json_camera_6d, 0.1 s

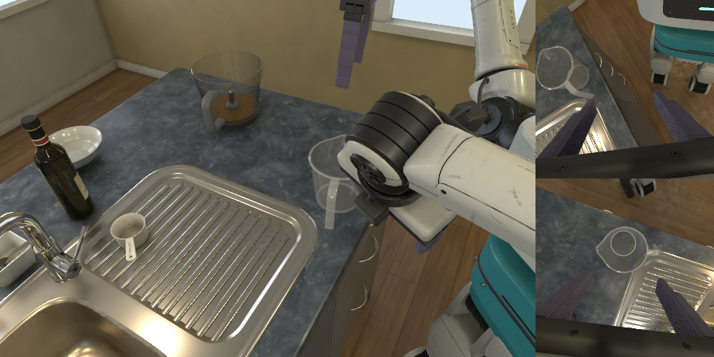R 152 -206 721, -3 75 67, -37 61 -70, 101. L 180 56 549, 30 34 89, 61 65 -45, 92. Camera 689, -6 -73 -68
{"right": {"position": [0.152, -0.206, 0.721], "rotation": [0.929, 0.266, -0.257, -0.369, 0.611, -0.701], "gripper": 0.101}, "left": {"position": [0.180, 0.056, 0.549], "rotation": [0.733, -0.680, 0.017, 0.612, 0.649, -0.452], "gripper": 0.092}}

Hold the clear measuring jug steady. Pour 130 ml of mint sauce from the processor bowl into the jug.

{"right": {"position": [0.135, -0.216, 0.750], "rotation": [0.859, 0.374, -0.350, -0.509, 0.558, -0.655], "gripper": 0.097}, "left": {"position": [0.173, 0.062, 0.578], "rotation": [0.644, -0.764, -0.043, 0.695, 0.607, -0.385], "gripper": 0.087}}
